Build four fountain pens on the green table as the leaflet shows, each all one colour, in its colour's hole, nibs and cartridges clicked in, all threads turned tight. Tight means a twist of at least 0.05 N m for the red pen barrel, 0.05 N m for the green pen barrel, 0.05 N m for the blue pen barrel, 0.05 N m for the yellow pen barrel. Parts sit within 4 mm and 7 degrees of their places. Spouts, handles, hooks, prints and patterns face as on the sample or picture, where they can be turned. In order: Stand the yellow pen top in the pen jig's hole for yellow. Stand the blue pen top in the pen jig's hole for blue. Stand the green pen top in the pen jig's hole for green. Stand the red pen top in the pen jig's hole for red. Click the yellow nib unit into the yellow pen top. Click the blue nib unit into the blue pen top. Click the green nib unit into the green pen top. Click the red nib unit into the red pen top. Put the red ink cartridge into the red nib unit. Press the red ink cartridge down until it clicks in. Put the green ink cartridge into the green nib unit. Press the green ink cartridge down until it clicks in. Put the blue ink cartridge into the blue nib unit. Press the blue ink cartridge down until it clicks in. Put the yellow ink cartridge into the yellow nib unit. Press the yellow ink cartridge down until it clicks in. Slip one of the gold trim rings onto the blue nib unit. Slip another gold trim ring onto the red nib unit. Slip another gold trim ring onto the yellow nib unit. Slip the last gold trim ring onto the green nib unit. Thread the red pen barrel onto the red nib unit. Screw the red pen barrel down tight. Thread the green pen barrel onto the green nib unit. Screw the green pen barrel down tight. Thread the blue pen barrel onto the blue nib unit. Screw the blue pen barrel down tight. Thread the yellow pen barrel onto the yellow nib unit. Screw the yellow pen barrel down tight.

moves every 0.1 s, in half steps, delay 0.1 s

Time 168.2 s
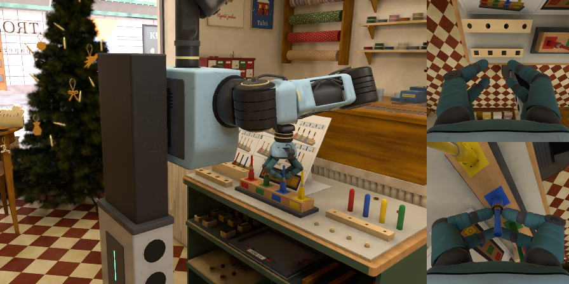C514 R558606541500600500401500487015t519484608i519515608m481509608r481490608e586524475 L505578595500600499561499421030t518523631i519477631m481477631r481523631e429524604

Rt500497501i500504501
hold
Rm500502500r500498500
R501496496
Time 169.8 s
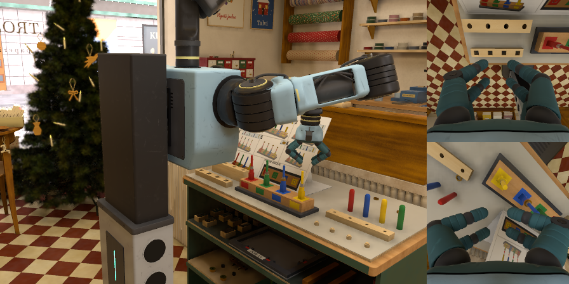C514 R582590529500600501408499539025t519479609i519520609m481520609r481480609e591517454 L505578595500600499561499421030t518523631i519477631m481477631r481523631e429524604

R626512426498584500500
R604526439498570500500
R573550456498550498500
R547568471498532498500
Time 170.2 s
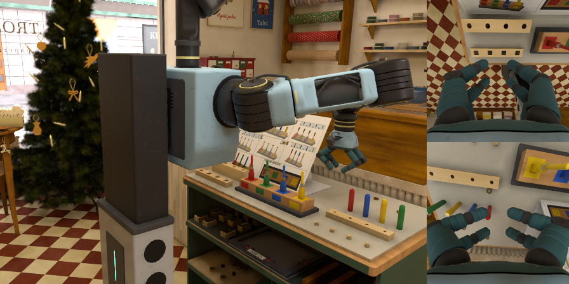C514 R601594518499600500433499575025t519479609i519520609m481520609r481480609e592520444 L505578595500600499561499421030t518523631i519477631m481477631r481523631e429524604

R525564483
R509548491500506498500
R503526496
R498514498
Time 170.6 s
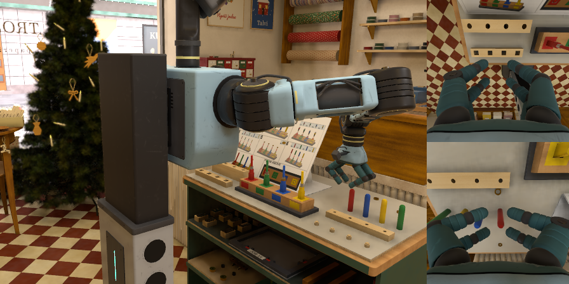C514 R605603516500600500439500579025t519479609i519520609m481520609r481480609e592524444 L505578595500600499561499421030t518523631i519477631m481477631r481523631e429524604

R498506500
R498504500
hold
hold
